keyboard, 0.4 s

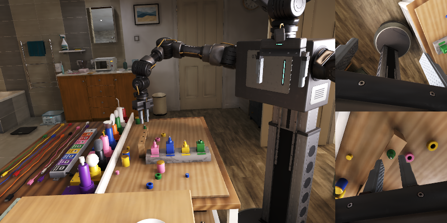R -151 445 1261, 0 100 0, 71 0 70, 27. L 325 147 714, 0 100 0, -72 0 69, 110. Base. Camera 580, -2 30 95, 100 5 0

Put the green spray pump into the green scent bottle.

R> f27 i1
